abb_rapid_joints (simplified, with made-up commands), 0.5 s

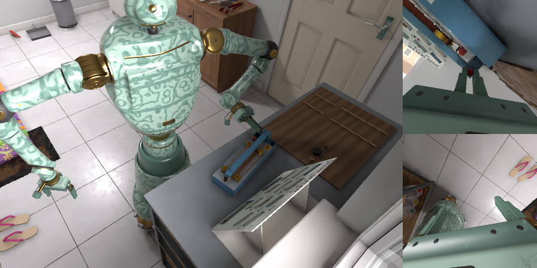R joints -24 85 -50 98 43 -17 88, 102 -523 682, 0 0 -100, -56 -83 0, 110. L joints 38 76 -109 130 -25 -107 13, 330 368 888, 95 21 -23, -30 81 -50, 14. Torso joints 345. Base. Camera 952 -322 1798, -58 35 -73, 49 87 3
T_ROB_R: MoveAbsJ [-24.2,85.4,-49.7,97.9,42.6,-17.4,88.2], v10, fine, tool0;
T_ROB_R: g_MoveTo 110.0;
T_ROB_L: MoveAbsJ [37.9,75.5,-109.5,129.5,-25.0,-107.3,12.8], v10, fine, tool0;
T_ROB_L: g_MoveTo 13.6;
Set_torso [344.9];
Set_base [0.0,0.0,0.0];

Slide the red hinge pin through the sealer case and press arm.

T_ROB_R: MoveAbsJ [-24.2,85.4,-49.7,97.9,42.7,-17.5,88.2], v10, fine, tool0;
T_ROB_L: MoveAbsJ [39.0,75.9,-108.9,129.0,-24.9,-105.3,12.0], v20, fine, tool0;
T_ROB_L: g_MoveTo 0.0;
